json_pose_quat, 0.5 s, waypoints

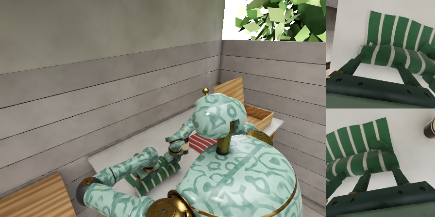R 452 -93 78, 25 -1 -97, -1 -100 1, 60. L 462 75 72, 26 0 -97, 1 -100 0, 100. Base. Camera -129 394 827, 71 -55 -44, -63 -77 -5
{"right": {"position": [0.452, -0.093, 0.078], "rotation": [0.003, 0.992, -0.003, 0.126], "gripper": 0.060}, "left": {"position": [0.462, 0.075, 0.072], "rotation": [0.001, -0.991, -0.006, -0.131], "gripper": 0.100}, "base": [0.000, 0.000, 0.000]}

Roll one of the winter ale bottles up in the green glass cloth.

{"right": {"position": [0.475, -0.093, 0.065], "rotation": [0.004, 0.992, -0.003, 0.125]}, "left": {"position": [0.507, 0.076, 0.079], "rotation": [0.002, -0.991, -0.007, -0.132]}}
